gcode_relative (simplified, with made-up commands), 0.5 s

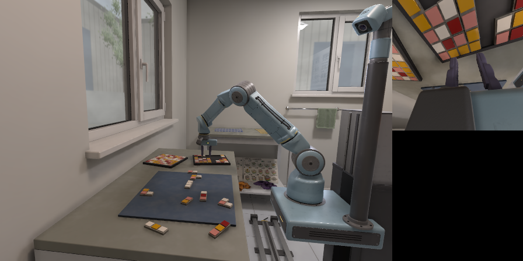R 544 -265 63, 1 0 -100, -100 -4 -1, 32. Base. Camera 413 978 386, 14 -98 -15, -99 -14 1

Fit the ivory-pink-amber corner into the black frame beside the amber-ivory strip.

G91 G1 X41.5 Y122.7 Z1.1 A-0.2 B0.3 C-24.0 S32.4
